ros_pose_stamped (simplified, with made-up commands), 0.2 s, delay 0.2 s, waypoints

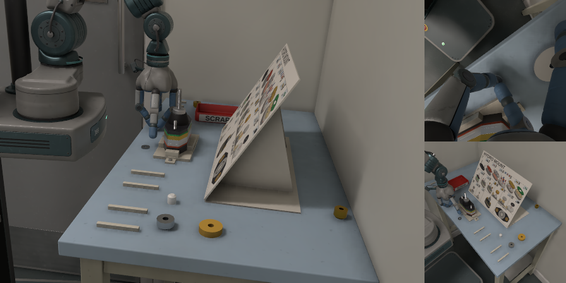R 303 148 27, 0 0 -100, 100 2 0, 2, tips 0 -10 157, 109 0 149, 0 11 158, -110 0 148. Base. Camera 395 -987 430, 6 93 -37, 100 -3 7
pose: {position: {x: 0.3031, y: 0.1478, z: 0.0269}, orientation: {x: -0.699, y: -0.715, z: 0.001, w: 0.002}}
gripper: {position: 0.0021}
thumb: {thumb_x: 0.0000, thumb_y: -0.0100, thumb_z: 0.1574}
index: {index_x: 0.1094, index_y: 0.0000, index_z: 0.1493}
middle: {middle_x: 0.0000, middle_y: 0.0110, middle_z: 0.1580}
ring: {ring_x: -0.1100, ring_y: 0.0000, ring_z: 0.1484}
base: {forward: 0.0000, left: 0.0000, turn_left: 0.000}

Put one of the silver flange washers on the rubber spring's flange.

pose: {position: {x: 0.3076, y: 0.1416, z: 0.0685}, orientation: {x: -0.702, y: -0.712, z: 0.000, w: 0.000}}
gripper: {position: 0.0000}
thumb: {thumb_x: 0.0000, thumb_y: 0.0024, thumb_z: 0.1508}
index: {index_x: 0.0973, index_y: 0.0000, index_z: 0.1557}
middle: {middle_x: 0.0000, middle_y: -0.0085, middle_z: 0.1468}
ring: {ring_x: -0.1012, ring_y: 0.0000, ring_z: 0.1536}
base: {forward: -0.0001, left: 0.0000, turn_left: 0.001}
